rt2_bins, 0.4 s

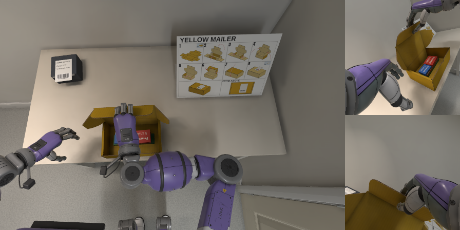R 556 0 1059, 73 13 -67, 68 0 73, 12, tips 15 34 124, 22 61 126, 5 60 125, -13 61 122. L 467 216 961, 4 -21 -98, -86 50 -14, 70, tips 15 -4 124, 21 -89 125, 4 -89 126, -12 -90 121. Base. Camera 316 -150 1721, 32 -3 -95, -6 -100 1

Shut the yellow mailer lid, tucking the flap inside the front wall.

0 126 127 130 128 128 128 207 128 128 128 128 128 128 127 129 128 129 128 128 128 128 128 128 128 128 70 128 128 128 128 128 128 128 128 128 128 128 128 128 128 128
